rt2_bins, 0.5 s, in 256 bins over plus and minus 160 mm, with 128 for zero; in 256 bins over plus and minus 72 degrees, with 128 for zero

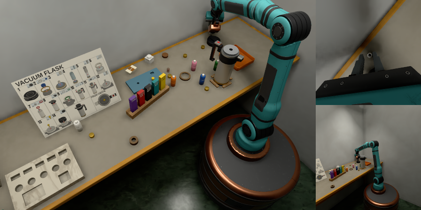R 762 -125 61, 27 -16 -95, -50 -87 0, 26. Camera -294 839 1017, 53 -28 -80, -46 -89 1

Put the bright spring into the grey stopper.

0 127 128 111 128 128 128 196
